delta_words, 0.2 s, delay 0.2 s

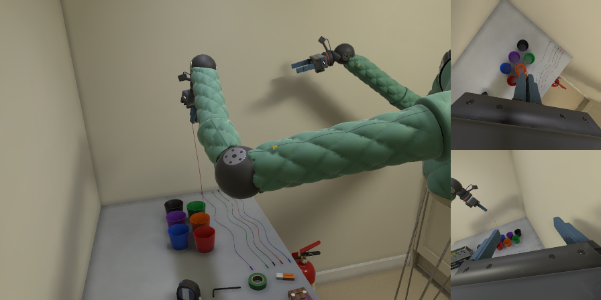R 306 217 1524, -97 25 1, 1 -2 100, 110. L -128 343 1206, -23 92 30, 78 0 62, 4. Camera 845, -1 36 93, 100 4 0

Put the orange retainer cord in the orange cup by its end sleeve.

R right 0 tipaway 0 L down 103 tipnear 1 tipright 1 close 3
